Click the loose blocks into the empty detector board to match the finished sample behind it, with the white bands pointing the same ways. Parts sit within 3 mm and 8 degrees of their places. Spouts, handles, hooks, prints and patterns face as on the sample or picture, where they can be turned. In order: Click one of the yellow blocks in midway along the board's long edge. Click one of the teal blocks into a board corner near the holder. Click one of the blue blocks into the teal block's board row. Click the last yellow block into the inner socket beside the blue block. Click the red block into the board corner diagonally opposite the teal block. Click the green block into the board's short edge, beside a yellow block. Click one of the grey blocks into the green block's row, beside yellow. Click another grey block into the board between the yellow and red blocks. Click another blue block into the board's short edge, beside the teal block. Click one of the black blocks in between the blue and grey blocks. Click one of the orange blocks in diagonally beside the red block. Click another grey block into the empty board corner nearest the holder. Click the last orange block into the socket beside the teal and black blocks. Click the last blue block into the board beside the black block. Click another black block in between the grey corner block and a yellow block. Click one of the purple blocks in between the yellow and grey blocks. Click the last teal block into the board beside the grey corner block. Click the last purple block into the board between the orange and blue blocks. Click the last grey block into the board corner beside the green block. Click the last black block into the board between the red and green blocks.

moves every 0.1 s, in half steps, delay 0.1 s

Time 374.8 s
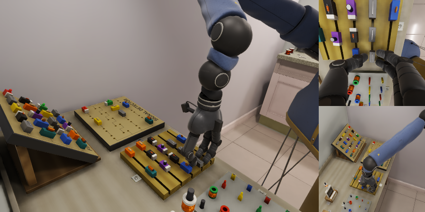C528 R536608372500600499577501564021t500478676i515521678m485521678e537476472

Rt500505500i500495500
Rt500505500i500495500m500496500
Rt500507498i500495498m500496499
Rt500522489i500483492m500484493
Rt500535479i500472486m500473487
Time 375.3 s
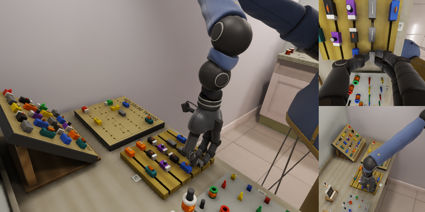C528 R537608373500600499577501564013t500482677i515517679m485518678e537476473

Rt500538476i500469484m500470485
Ri500468484m500469485
R503486496
R503474496
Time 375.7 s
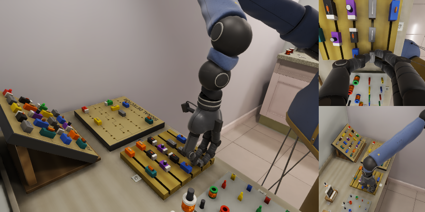C528 R537608373500600499577501564009t500485675i515516678m485517677e537476473

R502460499
R498452501e517468507
R486452507
R467458519
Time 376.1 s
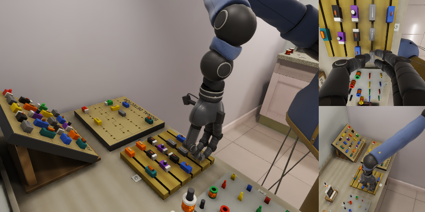C528 R536601373500600499577501564009t500485675i515516678m485517677e540471474

R440476535
R415490548502500499500
R401498557
R398498559501498502500e503506532
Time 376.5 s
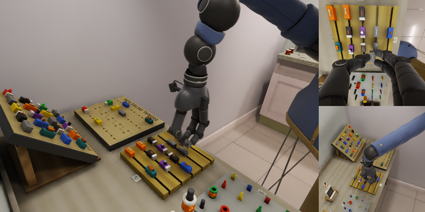C528 R524595380500600499577500564009t500485675i515516678m485517677e542469481

R399498561501498502500e505502527
R399496561e501506520
R396496560501498502500e498508514
R396496560e497510508
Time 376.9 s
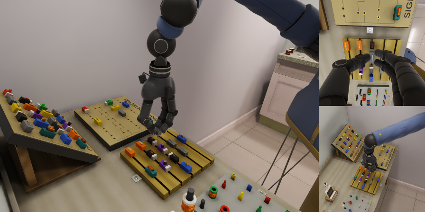C528 R501595393501600500576499565009t500485675i515516678m485517677e543469487

R399498561503498501500e494514501
R399498561e492516497
R398496559501498502500e489514488
R394496561e488518481
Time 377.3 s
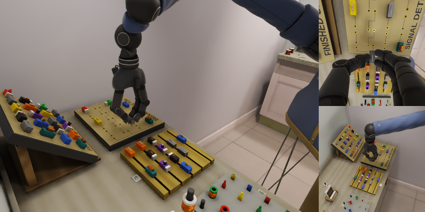C528 R478595407502600500575499566009t500485675i515516678m485517677e542471488

R398498559e485522474
R400500560501498502500
R403500556
R413506549
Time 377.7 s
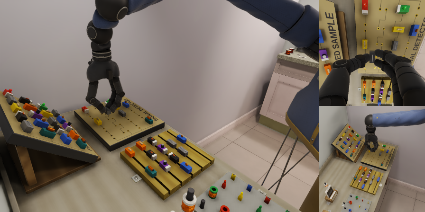C528 R455595421502600500575498567009t500485675i515516678m485517677e540475484

R439516534
R465522520504498503500e480542479
R486520507e485540492
R497518499501500502500e488534499
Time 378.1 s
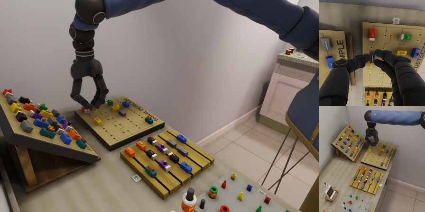C528 R440598429502600501574498567009t500485675i515516678m485517677e536482478

Re492522497
hold
hold
hold
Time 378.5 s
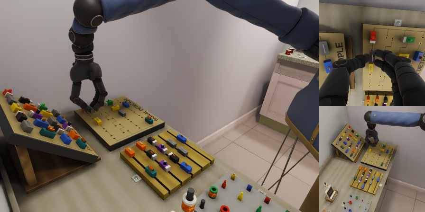C528 R439601429501600501574498567009t500485675i515516678m485517677e535485479

R503506496502504499500
R501514497504508498500
R500514496
R501510497502502499500
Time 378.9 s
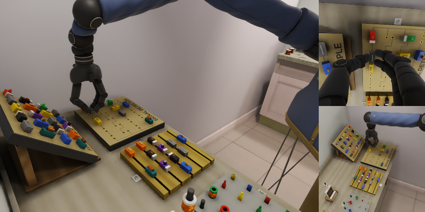C528 R439603429502600502576497565009t500485675i515516678m485517677e534487477

R502508499
R504506498
R504502498t500536478i500467483m500469484
R502500499
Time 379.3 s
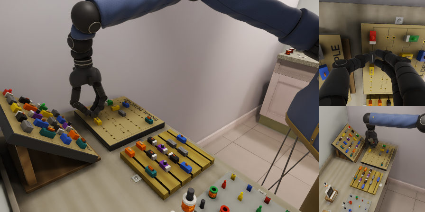C528 R439605429503600503576496564009t500485675i515516678m485517677e533489476

hold
hold
R504508498
R504518498
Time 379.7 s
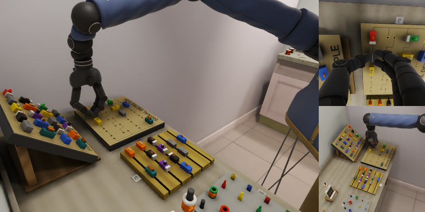C528 R439605429503600503576496564009t500485675i515516678m485517677e533489476

R502524499
R504524500
R504530500t500537477i500468484m500470486
R504534500
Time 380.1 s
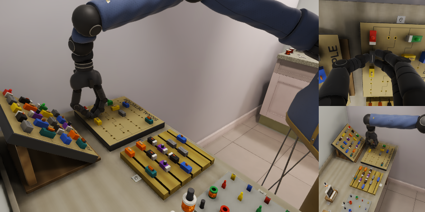C528 R439607429502600502576497564009t500485675i515516677m485517677e533490477

R504534500
hold
R504520500
R504508498
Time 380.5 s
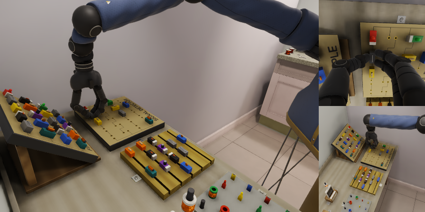C528 R439608429502600502576497564009t500485675i515516677m485517677e532491476

R504500498
R504496498
R504494498
hold
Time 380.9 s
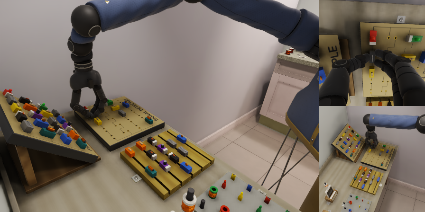C528 R439608429503600503576496564009t500485675i515516677m485517677e533490476

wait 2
R502496499t500529484i500476489m500477490
R502498499t500510496i500491497m500492497
Rt500499500i500501500m500501500
R502494499t500498500i500502500m500502500
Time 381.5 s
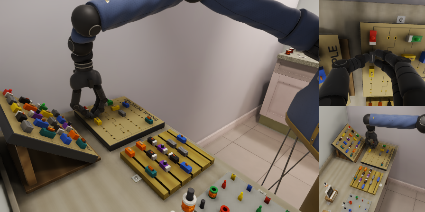C528 R439607429503600503576496564011t500484675i515516678m485518677e533490476

R502486499t500498500i500502500m500502500
R504478498
R504468495
R506462495t500498500i500502500
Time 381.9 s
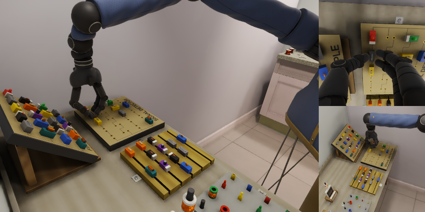C528 R439604429503600503576496564015t500481676i515519678m485520677e533489477

R520468485t500497501
R539480471500498500500t500497501i500502500m500501501
R564490454
R583494439
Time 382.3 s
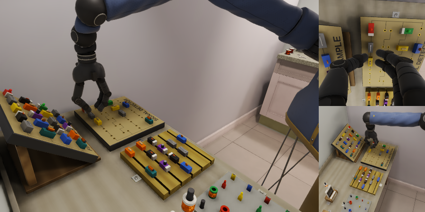C528 R445599425502600503576497565019t500479676i515521678m485521678e535484478

R594496429t500499500
R597498426497498499500e506488517
R598500427497498499500e505490511
R599500429e503496505
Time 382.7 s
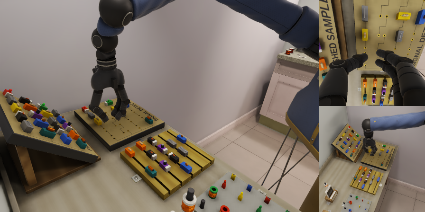C528 R465599410501600502575498566021t500478676i515521678m485521678e538479484

R598500427e501498497
R599498425498498501500
R600498424
R598498427
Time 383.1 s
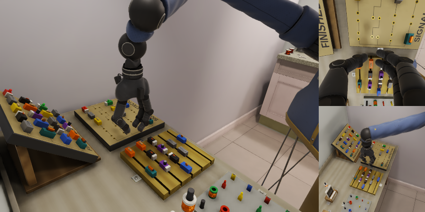C528 R486599395500600501575499566021t500478676i515521678m485521678e539477484

R599498427499498498500
R596500428497498499500e495502473
R598502427e495500464
R598502427
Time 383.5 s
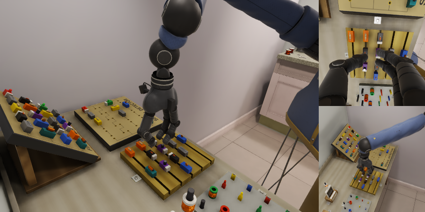C528 R508599380500600500574500567021t500478676i515521678m485521678e538476479

R588504435499498498500
R573508445
R547508465
R526506480
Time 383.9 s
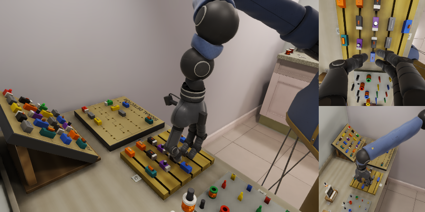C528 R525601367500600500573500568021t500478676i515521678m485521678e537477470

R510502493498500501500
hold
hold
hold
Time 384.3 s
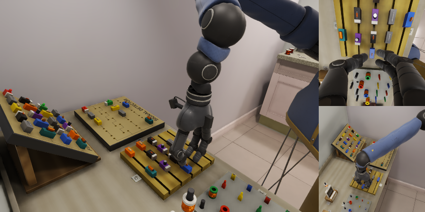C528 R527601366499600499573501568021t500478676i515521678m485521678e537478468

R501506497
R501514497502502499500
R500522500
R500526500500502500500
R502522499
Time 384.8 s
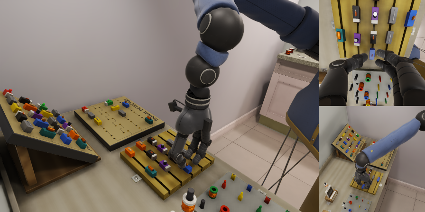C528 R527604366500600500574500567021t500478676i515521678m485521678e536480468

R502514499
hold
R503500496
hold
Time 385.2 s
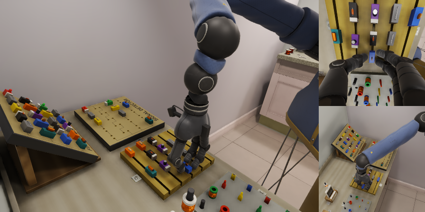C528 R527608366500600500574500567021t500478676i515521678m485521678e535482468

hold
Rt500504500i500496500m500495500
Rt500505500i500495500
Rt500505500i500495500m500494500
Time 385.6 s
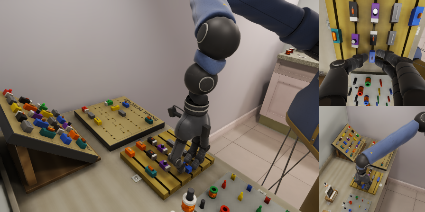C528 R527608366500600499574500567017t500480676i515519678m485519678e535482468

Rt500502500i500495500m500494500
Rt500507497i500494498m500494498
Rt500523489i500483492m500482492
Rt500536479i500472486m500472485
Rt500539476i500470484m500469483
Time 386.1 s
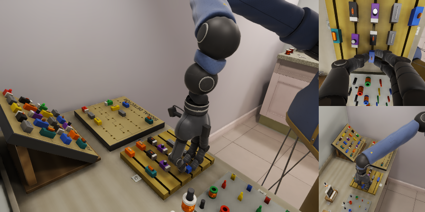C528 R527608366500600500574500567011t500482676i515516678m485515678e535482468

R501496497i500469484m500468483
R501486497
R501474497
R501458497e511474503
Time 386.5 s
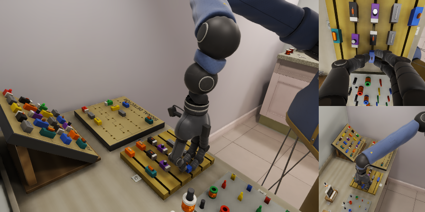C528 R527607366500600500574500567009t500484675i515515678m485515678e535482468

R498450501e514468509
R490452512e513472520
R481460528
R460474550
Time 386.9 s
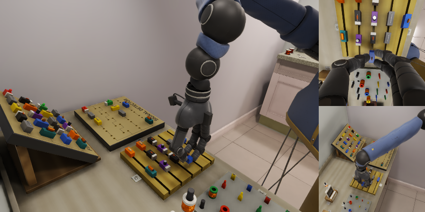C528 R526598367500600500574500567009t500484675i515515678m485515678e538476470

R447490568
R438498581502500499500
R434498586
R436496585502500499500e511500557
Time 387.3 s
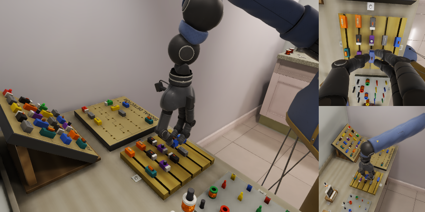C528 R515595381500600500574500567009t500484675i515515678m485515678e540474482

R436496585e513498552
R434498586e512502550
R435498583e509506545
R437502579503500501500e508508537
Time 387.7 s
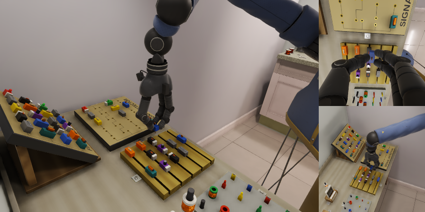C528 R500595400501600500574499567009t500484675i515515678m485515678e543474494

R444508571e504510529
R463520550
R479528529
R492528511
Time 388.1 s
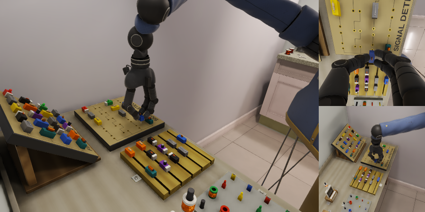C528 R488598415502600501574498567009t500484675i515515678m485515678e544476502

R498520501
R501510497
hold
R504496498
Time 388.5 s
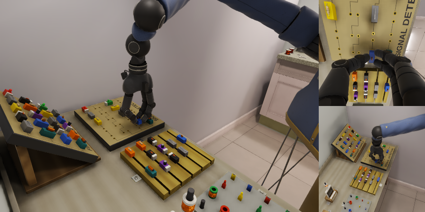C528 R486603417501600501574498567009t500484675i515515678m485515678e543479502

hold
hold
hold
R501500497501498497500t500537478
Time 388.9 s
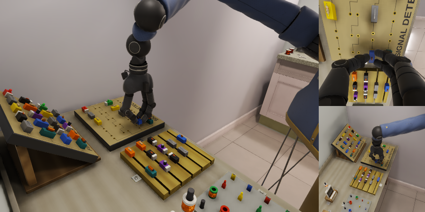C528 R487603417501600501574499567009t500484675i515515678m485515678e543479502

R501504497503498496500
R501510497
R502512499502500499500
R502508499
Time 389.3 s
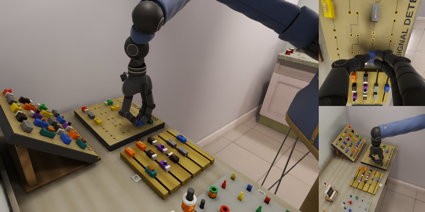C528 R487604417503600502574496568009t500484675i515515678m485515678e542479501

hold
hold
hold
R502508499
R502518499
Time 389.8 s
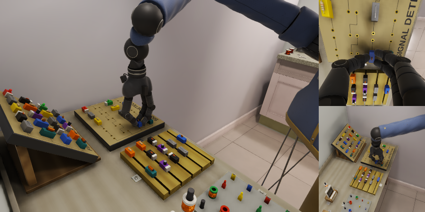C528 R487605417503600503574496568009t500484675i515515678m485515678e541480500

R502524499
R502524499
R503530501
R503532501
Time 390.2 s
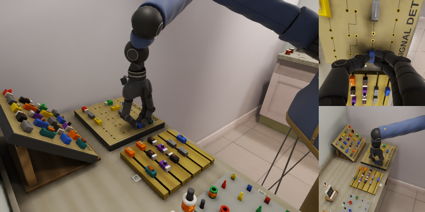C528 R487608417503600502574496568009t500484675i515515677m485515678e541482500

R503532501
hold
R503520501
R502506499
R502500499
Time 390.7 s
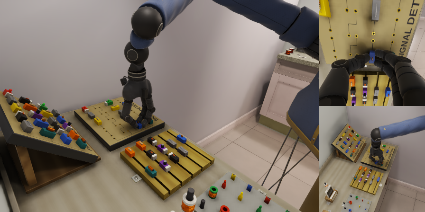C528 R487608417503600502574496568009t500485674i515516677m485516677e540482500

R502494499
hold
hold
Rt500529485i500476489m500475489
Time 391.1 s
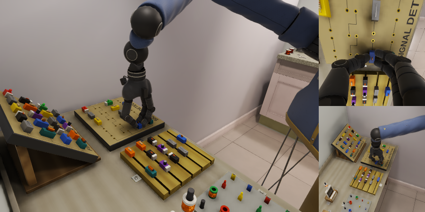C528 R487608417503600502574496568009t500484675i515516677m485516678e541482500

Rt500510496i500491497m500491497
Rt500499500i500501500m500501500
R501494497t500498500i500502500m500502500
R501486497t500498500i500502500m500502500e503492496
R501476497t500499499
